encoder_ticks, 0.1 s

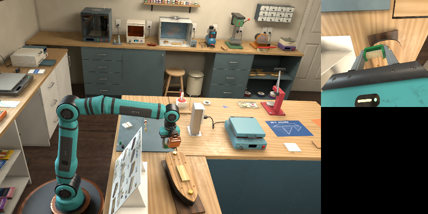R joints 2 3 92 0 86 76, 687 -17 148, -1 0 -100, 98 21 0, 52. Base. Camera 537 -1240 1127, 6 86 -51, 100 -4 6
2066,2080,3090,2050,3023,2913,52,0,0,2048

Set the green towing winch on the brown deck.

2112,2129,3041,2047,3023,2881,47,0,0,2048
